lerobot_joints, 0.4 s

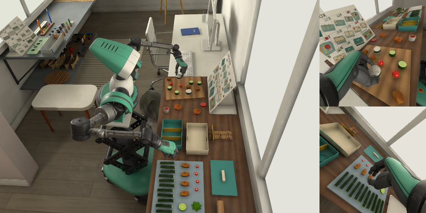R joints 58 125 -49 120 118 -48 -11, 371 -456 1057, 0 0 -100, 98 17 -1, 13, tips 15 33 125, 24 61 125, 6 61 125, -10 40 66, -21 39 59. L joints 77 97 -83 93 143 -67 -55, 393 412 936, -18 -39 -90, -75 65 -13, 25, tips 15 -18 124, 15 -73 125, 6 -44 70, -10 -41 62, -22 -39 57. Torso joints 244. Base. Camera 475 -1284 2214, -11 72 -69, 99 9 -7
{"right_j1.pos": 57.5, "right_j2.pos": 125.0, "right_j3.pos": -49.3, "right_j4.pos": 120.2, "right_j5.pos": 117.9, "right_j6.pos": -48.3, "right_j7.pos": -10.6, "right_grip.pos": 13, "right_thumb_x.pos": 15.0, "right_thumb_y.pos": 33.2, "right_thumb_z.pos": 124.8, "right_index_x.pos": 23.6, "right_index_y.pos": 60.6, "right_index_z.pos": 125.5, "right_middle_x.pos": 6.2, "right_middle_y.pos": 61.1, "right_middle_z.pos": 125.3, "right_ring_x.pos": -9.6, "right_ring_y.pos": 40.3, "right_ring_z.pos": 65.6, "right_little_x.pos": -21.4, "right_little_y.pos": 39.4, "right_little_z.pos": 59.2, "left_j1.pos": 77.0, "left_j2.pos": 96.6, "left_j3.pos": -83.0, "left_j4.pos": 92.9, "left_j5.pos": 143.2, "left_j6.pos": -66.5, "left_j7.pos": -55.1, "left_grip.pos": 26, "left_thumb_x.pos": 15.2, "left_thumb_y.pos": -18.0, "left_thumb_z.pos": 124.5, "left_index_x.pos": 14.9, "left_index_y.pos": -72.8, "left_index_z.pos": 125.4, "left_middle_x.pos": 6.2, "left_middle_y.pos": -43.9, "left_middle_z.pos": 70.0, "left_ring_x.pos": -9.5, "left_ring_y.pos": -41.1, "left_ring_z.pos": 62.4, "left_little_x.pos": -21.6, "left_little_y.pos": -39.3, "left_little_z.pos": 56.6, "t1.pos": 243.7, "forward.pos": 0.0, "left.pos": 0.0, "turn_left.pos": 0.0}

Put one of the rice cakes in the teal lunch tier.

{"right_j1.pos": 57.6, "right_j2.pos": 125.0, "right_j3.pos": -49.4, "right_j4.pos": 120.3, "right_j5.pos": 118.0, "right_j6.pos": -48.3, "right_j7.pos": -10.7, "right_grip.pos": 14, "right_thumb_x.pos": 15.0, "right_thumb_y.pos": 33.0, "right_thumb_z.pos": 124.9, "right_index_x.pos": 23.6, "right_index_y.pos": 60.5, "right_index_z.pos": 125.5, "right_middle_x.pos": 6.2, "right_middle_y.pos": 61.1, "right_middle_z.pos": 125.3, "right_ring_x.pos": -9.6, "right_ring_y.pos": 40.4, "right_ring_z.pos": 65.3, "right_little_x.pos": -21.2, "right_little_y.pos": 39.4, "right_little_z.pos": 59.3, "left_j1.pos": 77.7, "left_j2.pos": 90.4, "left_j3.pos": -78.3, "left_j4.pos": 101.3, "left_j5.pos": 138.9, "left_j6.pos": -72.4, "left_j7.pos": -52.2, "left_grip.pos": 22, "left_thumb_x.pos": 15.4, "left_thumb_y.pos": -20.1, "left_thumb_z.pos": 123.8, "left_index_x.pos": 15.1, "left_index_y.pos": -70.4, "left_index_z.pos": 125.0, "left_middle_x.pos": 6.1, "left_middle_y.pos": -43.9, "left_middle_z.pos": 70.6, "left_ring_x.pos": -9.6, "left_ring_y.pos": -41.3, "left_ring_z.pos": 62.4, "left_little_x.pos": -21.5, "left_little_y.pos": -39.2, "left_little_z.pos": 57.0, "t1.pos": 243.7, "forward.pos": 0.1, "left.pos": -0.1, "turn_left.pos": 0.0}
